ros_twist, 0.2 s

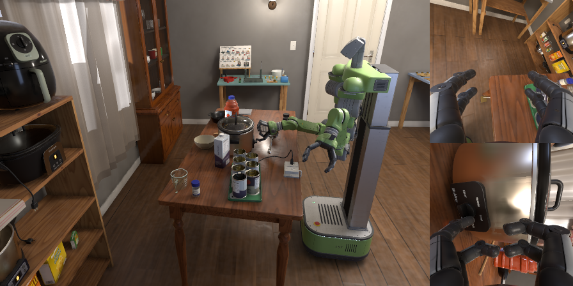R 601 -29 111, 97 7 -25, 25 -4 97, 50, tips 15 -54 143, 18 11 109, -18 11 108, -18 -11 108. L 280 626 239, 38 60 -70, 92 -17 35, 91, tips 18 54 146, 18 -53 147, -18 -54 147, -18 54 146. Base. Camera 480 1856 905, 19 -89 -42, -98 -20 -3

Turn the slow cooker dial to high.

right_twist: {linear: {x: 0.002, y: -0.002, z: -0.017}, angular: {x: 0.00, y: 0.00, z: 0.00}}
right_gripper: {position: 0.046}
right_thumb: {thumb_x: 0.030, thumb_y: 0.003, thumb_z: 0.010}
right_index: {index_x: 0.000, index_y: 0.000, index_z: 0.000}
right_middle: {middle_x: 0.000, middle_y: 0.000, middle_z: 0.000}
right_ring: {ring_x: 0.000, ring_y: 0.000, ring_z: 0.000}
left_twist: {linear: {x: 0.001, y: 0.002, z: -0.002}, angular: {x: 0.00, y: 0.00, z: 0.00}}
left_gripper: {position: 0.091}
left_thumb: {thumb_x: 0.000, thumb_y: 0.000, thumb_z: 0.000}
left_index: {index_x: 0.000, index_y: 0.000, index_z: 0.000}
left_middle: {middle_x: 0.000, middle_y: 0.000, middle_z: 0.000}
left_ring: {ring_x: 0.000, ring_y: 0.000, ring_z: 0.000}
cmd_vel: {linear: {x: 0.000, y: 0.000}, angular: {z: 0.00}}
